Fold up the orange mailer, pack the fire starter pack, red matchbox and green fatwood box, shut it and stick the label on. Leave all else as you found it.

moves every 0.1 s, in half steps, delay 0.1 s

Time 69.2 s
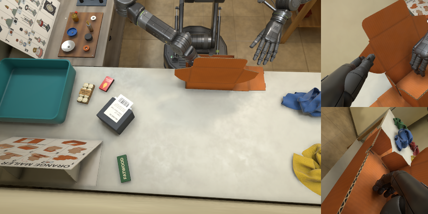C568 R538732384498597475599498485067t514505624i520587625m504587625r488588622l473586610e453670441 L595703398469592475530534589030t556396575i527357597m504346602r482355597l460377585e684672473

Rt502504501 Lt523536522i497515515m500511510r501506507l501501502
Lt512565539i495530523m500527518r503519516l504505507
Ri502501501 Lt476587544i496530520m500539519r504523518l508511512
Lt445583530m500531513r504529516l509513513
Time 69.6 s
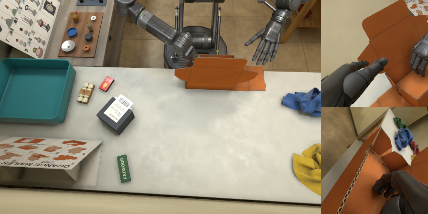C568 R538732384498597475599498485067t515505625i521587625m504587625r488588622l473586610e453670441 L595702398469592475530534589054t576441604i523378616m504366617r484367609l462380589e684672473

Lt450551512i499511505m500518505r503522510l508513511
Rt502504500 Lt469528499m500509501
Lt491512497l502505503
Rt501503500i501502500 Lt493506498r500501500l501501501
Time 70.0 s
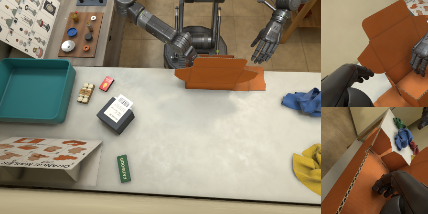C568 R538732384498597475599498485067t515505625i521587626m504587625r488588622l473586610e453670441 L595702398469592475530534589096t521508624i521394624m504392625r488393622l471395602e684672473

Rt501505500i500499500m500499500 Lt495502499
Rt501509500i500496500m500498500
hold
Rt501507500i500497500
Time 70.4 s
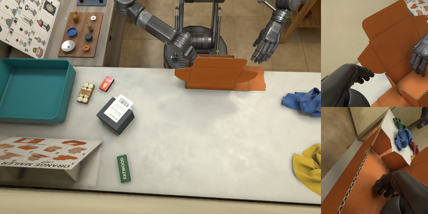C568 R538732384499597475599498485066t514505624i520587625m504585625r488588622l473586610e453670441 L595702398469592475530534589096t515512623i521394624m504394625r488393621l472395602e684672473

Rt501506501
Rt501505501i501498500m500501500
Rt501504501
Ri501499500
Rt501504500
Rt501503500
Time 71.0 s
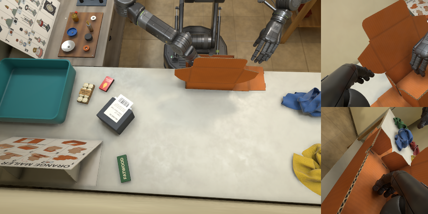C568 R538732384498597475599498485067t514505624i520587625m504587625r488588622l473587610e453670441 L595702398469592475530534589096t515512623i521394624m504394625r488393621l472395602e684672473

hold
Ri501500500m500501500
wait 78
L491504472502476500500t500492501i500507501m500503500r500503500l500502501
L481508445504452500500t500487501i500512501m500509500r500509500l500506503
L472510427506438502500t500484501i500515501m500513500r500512500l500508504
L485518437506436500500t500487500i500512500m500512500r500512500
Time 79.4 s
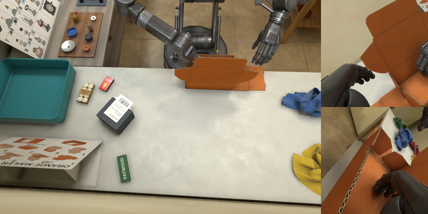C568 R538732384498597475599498485067t514505624i520587625m504587625r488588622l473587610e453670441 L593703391474592471512533594085t515502624i521404625m504400625r488399622l472399604e677676461

L553556479507438490500t500494500i500505500m500512500r500512500l500504502
L620598528509438477500t500496500i500505500m500505500r500505500l501507503
L635616559494440466500m500505500r500505500l501508503e526534545
L598606567476446459500t500495500i500502500m500499500e499550514
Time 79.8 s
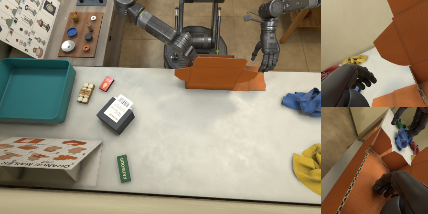C568 R538732384498597475599498485067t514505624i520587625m504587625r488588622l473587610e453670441 L607716389494595469477529593065t515493624i521413625m504412625r488411621l472407608e676681461

L545590552460464462500t500491500i500503500m500501500e480566493
L507574528456484472500t499500500i500501500m500502500e471568490
L489550487467500484500i500499500e475546487
L487520453484506495500t500505500i500499500e483516487
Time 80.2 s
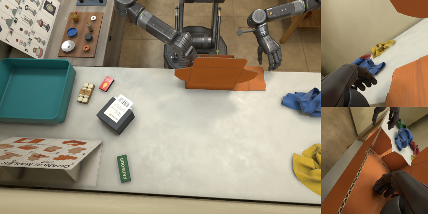C568 R538732384498597475599498485067t514505624i520587625m504587625r488588622l473587610e453670441 L616732397522583449467556576058t515488624i521416625m504414625r488414622l473412609e672692460

L495488450503506510500e502484496
L504462468515504527500
L509442487521510551500
L508432492522518571500
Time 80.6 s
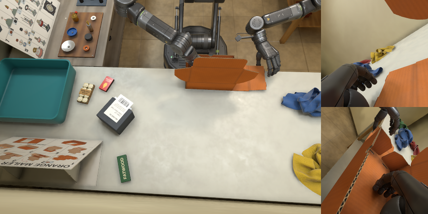C568 R538732384498597475599498485067t514505624i520587625m504587625r488588622l473587610e453670441 L616729389512586450465551578063t515493624i521415625m504415625r488414622l473412609e676687462

L500434492522522579500t500498500
L488442493524524575500
L474450491528528571500t500497500
L461450488530534567500
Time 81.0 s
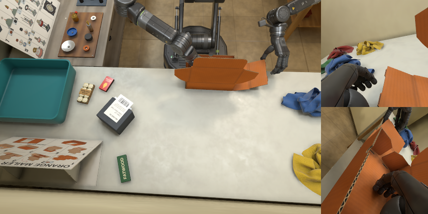C568 R538732384498597475599498485067t514505624i520587625m504587625r488588622l473587610e453670441 L613719389464586465460519589063t514493624i521415625m504415625r488414622l473412609e685677476

L439440487521542547500t501497501
L419432486509546522500e486482459
L403436491502536504500t502498501e472492435
L401448493500518496500t502499500e464496426
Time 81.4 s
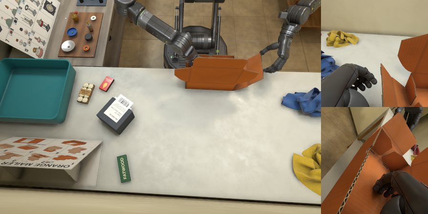C568 R538732384498597475599498485067t514505624i520587625m504587625r488588622l473587610e453670441 L601707388437577489483500598061t514491625i521415625m504415625r488414622l473412609e683674470

L406466499502498494500e456502422
L408480499503480490500t502500500e447502413
L408498499505462486500e422506394
L408512499505446482500t502500500e395506379
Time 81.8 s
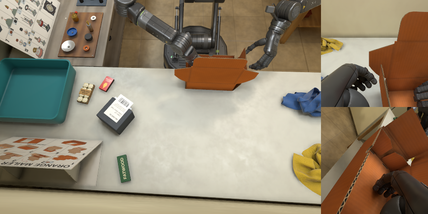C568 R538732384498597475599498485067t514505624i520587625m504587625r488588622l473587610e453670441 L584701387441580488479499598061t515491625i521415625m504415625r488414622l473412609e672674454

L424530496507434480500t502500500e373506379
L444542493511428477500
L466560492521426479500t502501500
L479570491529428482500e378520434
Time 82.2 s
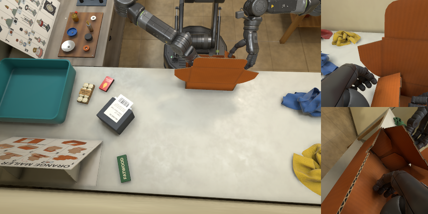C568 R538732384498597475599498485067t514505624i520587625m504587625r488588622l473587610e453670441 L571707386460588473442499581061t516490625i521415625m504415625r488414622l473412609e649676434

L491570490531436486500t501501499e403504455
L501560490531446488500t501501499e426486470
L504542494522466493500e455484482
L502522496512484497500
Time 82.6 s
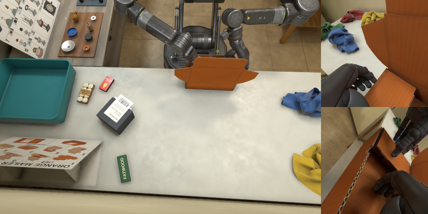C568 R538732384498597475599498485067t514505624i520588625m504587625r488588622l473587610e453670441 L571719385478595478415492551063t516492624i521413625m504415625r488414622l473412609e634675427

L502506500t500499500i500502500
L502500500t499499501
hold
Lt498499501
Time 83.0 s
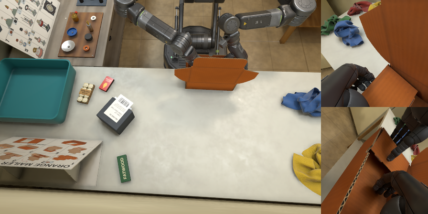C568 R538732384498597475599498485067t514505624i520588625m504587625r488588622l473587610e453670441 L571720385479596480413491548063t517493624i521415625m504415625r488414622l473412609e634675427

hold
L502502500t498499500
Lt497499500
L502502500t497498500
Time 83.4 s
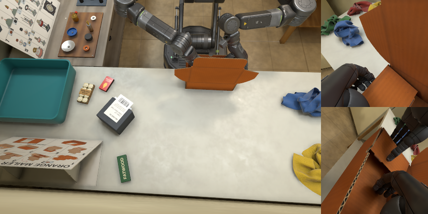C568 R537732384498597475599498485067t514505624i520588625m504587625r488588622l473587610e453670441 L571720385479596480413491548063t516493625i521415625m504415625r488414622l473412609e634675427

hold
Li500499500
hold
L498506496500498496500t499496499i500505500m500505500r500505500l500504500
